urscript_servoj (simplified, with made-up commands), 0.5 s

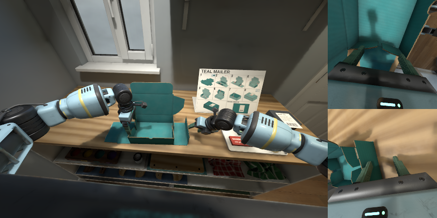R joints 73 45 -83 103 63 -51 64, 499 -138 47, 36 41 -84, 3 -90 -43, 59. L joints 83 41 -82 96 79 -89 -35, 469 218 83, -1 0 -100, -100 -2 1, 96. Torso joints 513. Base. Head 5 43. Camera 99 6 564, 73 6 -68, 9 -100 0
right: servoj([1.2668, 0.7839, -1.4413, 1.7999, 1.0977, -0.8867, 1.1144])
right: rq_move(118)
left: servoj([1.4407, 0.7231, -1.4341, 1.6750, 1.3715, -1.5491, -0.6068])
left: rq_move(32)
set_torso([0.513])
set_base([0.000, 0.000, 0.0000])
set_head([0.0868, 0.7508])

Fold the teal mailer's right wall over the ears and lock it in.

right: servoj([1.2014, 0.6782, -1.3710, 1.8089, 1.0416, -0.7323, 1.2696])
right: rq_move(117)
left: servoj([1.4268, 0.7221, -1.4423, 1.6710, 1.3569, -1.5299, -0.6085])
set_base([0.000, 0.000, -0.0001])
